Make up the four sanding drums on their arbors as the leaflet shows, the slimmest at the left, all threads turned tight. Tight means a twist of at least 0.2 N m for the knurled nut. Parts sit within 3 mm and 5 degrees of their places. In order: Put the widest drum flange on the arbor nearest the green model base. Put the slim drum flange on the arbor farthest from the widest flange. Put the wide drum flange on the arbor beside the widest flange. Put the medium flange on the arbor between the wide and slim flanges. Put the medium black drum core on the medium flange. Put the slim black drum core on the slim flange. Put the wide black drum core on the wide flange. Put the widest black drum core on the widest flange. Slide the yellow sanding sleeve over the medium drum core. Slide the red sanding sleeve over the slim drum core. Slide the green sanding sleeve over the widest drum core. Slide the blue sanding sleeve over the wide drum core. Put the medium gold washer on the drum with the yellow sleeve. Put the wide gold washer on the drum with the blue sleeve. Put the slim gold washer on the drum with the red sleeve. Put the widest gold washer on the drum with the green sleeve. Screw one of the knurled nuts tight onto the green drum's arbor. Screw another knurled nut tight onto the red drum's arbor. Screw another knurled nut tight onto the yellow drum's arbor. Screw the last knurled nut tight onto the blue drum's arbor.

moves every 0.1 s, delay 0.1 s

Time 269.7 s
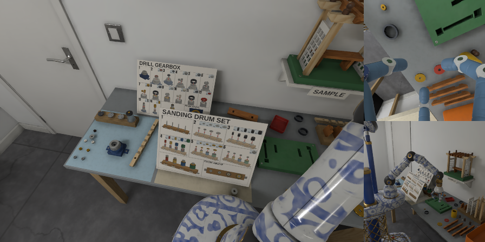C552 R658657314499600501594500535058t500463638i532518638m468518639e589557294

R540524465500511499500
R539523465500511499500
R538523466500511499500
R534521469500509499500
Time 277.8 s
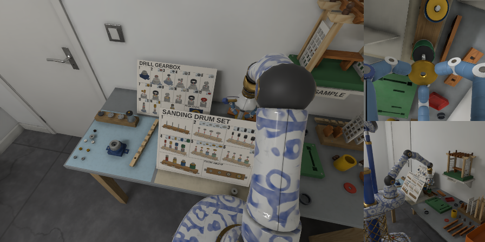C552 R568662382500600500545500589040t500470632i524512633m476512633e549559315

R500523499500500501500
R500515499
R500511500500500500500
R500510500
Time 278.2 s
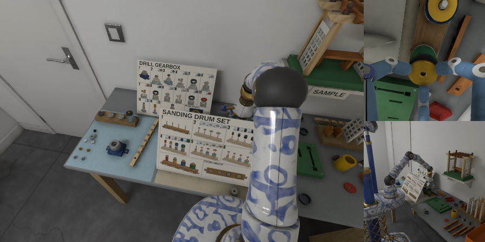C552 R568671381499600500545500589040t500470632i524512633m476512633e550562318

R500510500
R500509500
R500506500
hold
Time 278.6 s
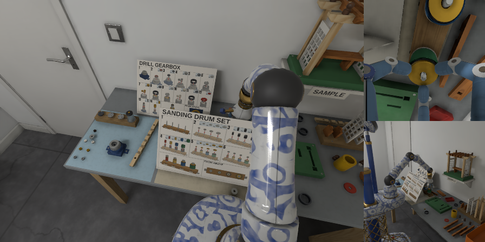C552 R568675381500600500545500589040t500470632i524512633m476512633e550564319

hold
Rt500501499i498499499m502499499
Rt500501500i499500500m501500500
Rt500499501i501501500m499501500
Rt500499502i502501500m498501500
Rt500497503i503502500m497502500
Rt500497505i503502500m497502500
Rt500492507i507504505m494504505
